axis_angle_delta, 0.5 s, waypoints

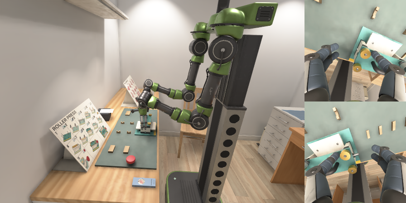R 467 -149 966, 0 0 -100, -22 -98 0, 78, tips 0 -48 146, 12 47 146, -12 47 147. L 466 39 966, 0 0 -100, 27 -96 0, 79, tips 0 48 145, 12 -47 147, -12 -48 147. Base. Camera 377 961 1510, 3 -93 -37, -100 -4 3

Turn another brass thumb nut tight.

right position: 0.5 1.8 0.1; rotation: -0.01 0.00 1.00 13.5; gripper: 4.5; thumb: 0.0 1.9 0.0; index: 0.0 -1.8 0.0; middle: 0.0 -1.7 0.0
left position: 0.3 -1.8 0.2; rotation: 0.01 -0.01 1.00 19.0; gripper: 4.8; thumb: 0.0 -1.7 0.0; index: 0.0 1.6 0.0; middle: 0.0 1.6 0.0
base: 0.0 0.0 0.0
